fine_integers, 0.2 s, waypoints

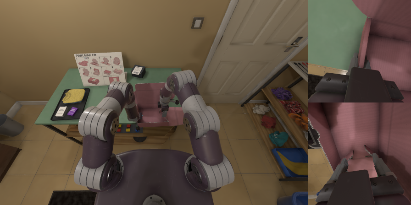R 497 -71 822, 1 1 -100, 99 11 1, 77. L 480 135 764, 46 3 -89, 6 -100 0, 14. Base. Head 0 54. Camera 31 -1 1606, 57 0 -82, 0 -100 0
49740,-7147,82168,-20983,-23363,-193,7727,48014,13492,76437,-30351,-825,-7367,1387,0,0,0,-3,9501

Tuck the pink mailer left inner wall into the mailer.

49507,-7256,81307,-20937,-23318,-62,7772,48020,13730,75148,-30297,-794,-7482,1167,-8,7,-3,-3,9496
